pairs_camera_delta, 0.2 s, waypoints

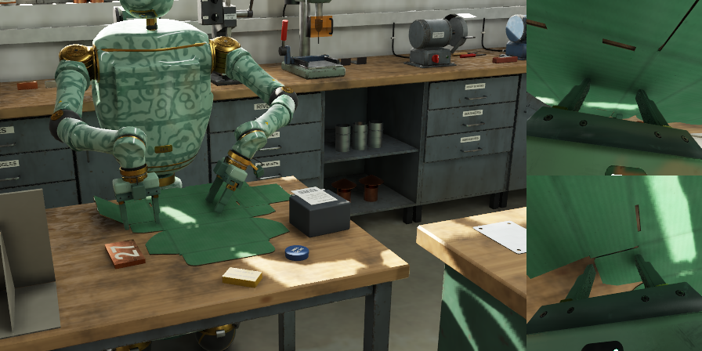R -316 119 1635, 7 94 33, 94 -18 30, 69. L -135 76 1746, -48 87 10, 34 29 -89, 80. Base. Camera 644, -2 -95 -32

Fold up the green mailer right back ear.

R: position x=+9 y=+1 z=+2 rotation rx=+0.0 ry=+0.0 rz=-0.4 grip=-1 | L: position x=+0 y=+10 z=+4 rotation rx=+0.2 ry=+0.1 rz=-0.5 grip=+1 | base forward=+0 left=+0 turn_left=+0.0
